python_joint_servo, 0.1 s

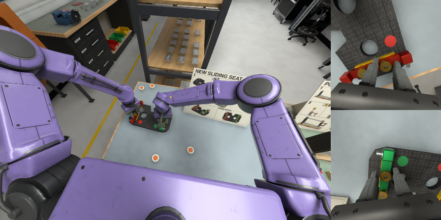R joints 102 -2 57 89 86 67 -128, 419 74 54, 0 1 -100, -21 98 1, 34. L joints 131 28 13 114 -52 -38 106, 439 263 54, 0 0 -100, -78 62 0, 34. Torso joints 824. Base. Head 9 58. Camera 118 11 676, 52 8 -85, 16 -99 0
right.servo_j([1.779, -0.039, 1.000, 1.549, 1.507, 1.176, -2.227])
right.gripper.move(0.034)
left.servo_j([2.286, 0.490, 0.227, 1.995, -0.913, -0.657, 1.852])
left.gripper.move(0.034)
torso.move(0.824)
base.move(0.000, 0.000, 0.000)
head.move(0.157, 1.014)

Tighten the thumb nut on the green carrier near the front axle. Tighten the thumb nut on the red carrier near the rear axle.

right.servo_j([1.780, -0.037, 0.999, 1.551, 1.507, 1.176, -2.227])
right.gripper.move(0.000)
left.servo_j([2.286, 0.491, 0.227, 1.995, -0.913, -0.657, 1.851])
left.gripper.move(0.000)
